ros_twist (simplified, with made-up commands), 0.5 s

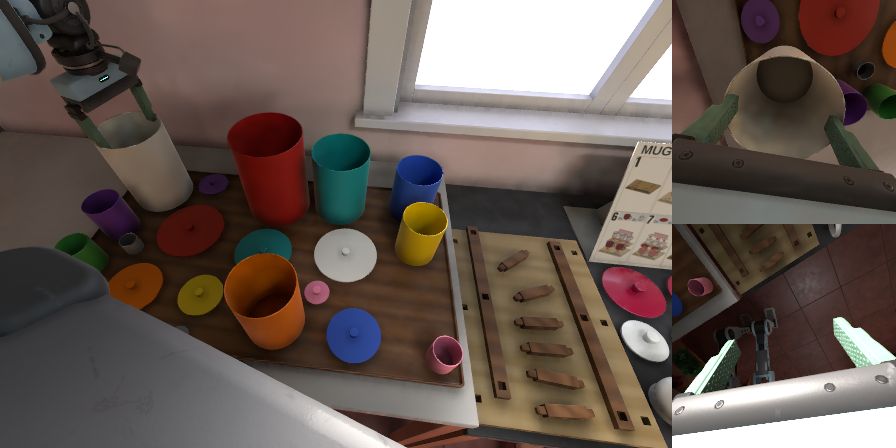R 328 -302 317, 0 0 -100, 1 -100 0, 110. L 507 615 184, 1 0 -100, -100 0 -1, 102. Base. Head 24 52. Camera 201 31 542, 56 25 -79, 41 -91 0

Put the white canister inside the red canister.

right_twist: {linear: {x: 0.000, y: 0.000, z: 0.000}, angular: {x: 0.00, y: 0.00, z: 0.00}}
right_gripper: {position: 0.110}
left_twist: {linear: {x: 0.013, y: -0.047, z: 0.137}, angular: {x: 0.00, y: 0.00, z: 0.05}}
left_gripper: {position: 0.105}
cmd_vel: {linear: {x: 0.000, y: 0.000}, angular: {z: 0.000}}
head: {pan: 0.00, tilt: 0.00}
